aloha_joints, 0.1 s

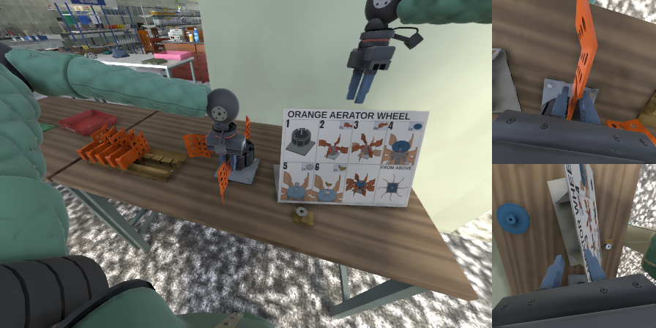R joints 125 38 -109 102 -57 94 -45, 709 -147 299, -14 -4 -99, -96 -25 15, 40. L joints 117 56 -113 137 99 -79 -102, 523 200 95, 0 0 -100, -1 100 0, 22. Torso joints 508. Base. Camera 142 25 475, 72 21 -66, 28 -96 0
[2.040, 0.978, -1.967, 2.400, 1.733, -1.380, -1.772, 0.20, 2.190, 0.668, -1.906, 1.783, -0.995, 1.647, -0.794, 0.36, 0.508, 0.000, 0.000, 0.000]

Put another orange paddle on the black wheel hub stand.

[2.037, 0.978, -1.968, 2.399, 1.733, -1.379, -1.771, 0.33, 2.190, 0.667, -1.907, 1.782, -0.995, 1.647, -0.794, 0.36, 0.508, 0.000, 0.000, 0.000]
